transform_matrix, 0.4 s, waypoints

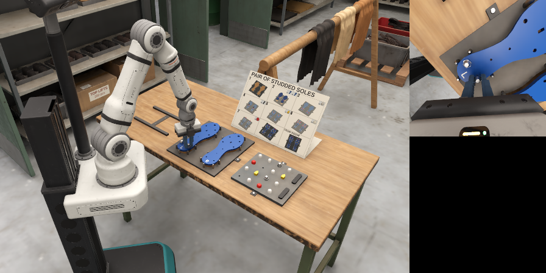R 370 209 34, 1 0 -100, 97 23 1, 15. Base. Camera 228 -1059 1022, 14 79 -59, 99 -17 0
matrix: -0.230 0.973 0.006 0.370 0.973 0.230 0.003 0.209 0.002 0.006 -1.000 0.034; gripper: 0.015
base: 0.000 0.000 0.000

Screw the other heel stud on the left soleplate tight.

matrix: 0.649 0.761 0.010 0.370 0.761 -0.649 0.004 0.209 0.010 0.004 -1.000 0.034; gripper: 0.000
